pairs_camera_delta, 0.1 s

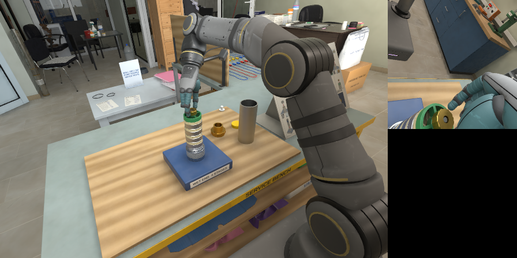R -6 -56 573, 8 83 56, -38 54 -75, 21, tips 13 16 105, 12 63 105, 5 36 62. Base. Camera 1273, -7 -83 -56

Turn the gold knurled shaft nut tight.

position x=+0 y=+0 z=+0 rotation rx=+0.1 ry=+0.6 rz=+0.4 grip=-6 thumb thumb_x=+0 thumb_y=+6 thumb_z=+0 index index_x=+0 index_y=-5 index_z=+0 middle middle_x=+0 middle_y=+0 middle_z=+0 | base forward=+0 left=+0 turn_left=+0.0
